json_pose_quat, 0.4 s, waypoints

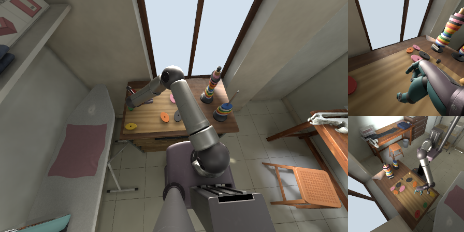R 579 332 931, 36 21 -91, 50 -87 0, 41, tips 15 8 124, 15 85 126, 6 44 74, -10 40 66, -21 39 59. Base. Camera 7 151 1712, 46 -3 -89, -7 -100 0
{"arm": {"position": [0.579, 0.332, 0.931], "rotation": [0.056, -0.943, -0.253, -0.207], "gripper": 0.041, "thumb": [0.015, 0.008, 0.124], "index": [0.015, 0.085, 0.126], "middle": [0.006, 0.044, 0.074], "ring": [-0.010, 0.040, 0.066], "little": [-0.021, 0.039, 0.059]}, "base": [0.000, 0.000, 0.000]}

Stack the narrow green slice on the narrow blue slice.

{"arm": {"position": [0.587, 0.377, 0.875], "rotation": [0.048, -0.950, -0.226, -0.210], "gripper": 0.042}}
